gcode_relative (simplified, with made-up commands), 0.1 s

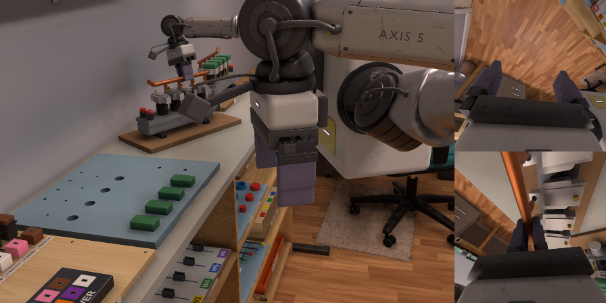R 311 -705 1100, -15 23 -96, 53 -81 -27, 12. L 283 440 1239, 0 0 -100, 0 -100 0, 94. Base. Camera 417 943 1476, -13 -92 -37, -99 16 -5

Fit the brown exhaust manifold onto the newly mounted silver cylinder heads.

T1 G91 G1 X0.0 Y0.0 Z-1.6 A0.0 B0.0 C0.0 S0.0
